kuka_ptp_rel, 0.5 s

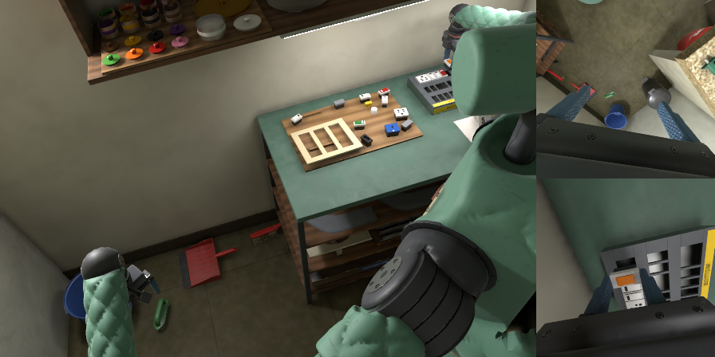R joints 23 77 -40 50 92 -69 -89, 531 -1056 929, 1 0 -100, -83 56 0, 45. L joints 28 68 -30 112 72 -97 32, 648 499 1095, 0 0 -100, 0 100 0, 110. Torso joints 886. Base. Camera 17 539 2076, 49 -43 -76, -76 -64 -12

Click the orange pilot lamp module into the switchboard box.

R: PTP_REL {A1 0.01, A2 -0.79, A3 0.12, A4 -1.33, A5 -0.22, A6 0.30, A7 -0.89}
R: GRIP(34.8)
L: PTP_REL {A1 -0.07, A2 0.08, A3 0.04, A4 0.07, A5 0.04, A6 0.07, A7 0.01}
